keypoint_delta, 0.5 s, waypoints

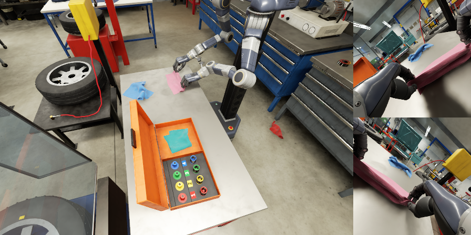R -2 775 1135, -38 92 -13, -87 -40 -28, 1, tips 16 43 122, 24 59 125, 5 58 124, -10 43 56, -22 42 51. L 49 775 937, -40 91 -8, 89 41 19, 0, tips 17 -44 122, 24 -57 124, 5 -53 123, -10 -43 56, -22 -42 51. Base. Camera 817, -1 77 63, 100 1 0

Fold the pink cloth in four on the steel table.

R466452490496498501503502504t502519491i498489496m501490495r500500500l500500500 L467451491t501483492i498510497m500506497r500500500l500500500 B500500500
